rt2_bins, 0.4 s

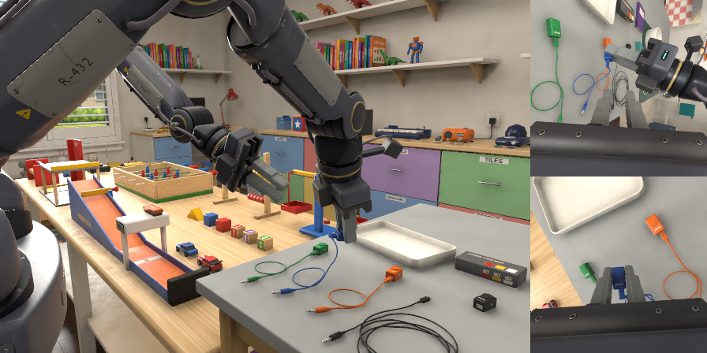R 614 -212 77, 32 21 -93, -26 -92 -29, 17. L 523 -134 149, 41 -76 -50, 3 -54 84, 19. Camera 165 -693 304, 50 84 -19, 86 -51 -2

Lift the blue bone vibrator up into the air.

0 115 124 146 161 137 125 254 140 103 114 124 147 132 211
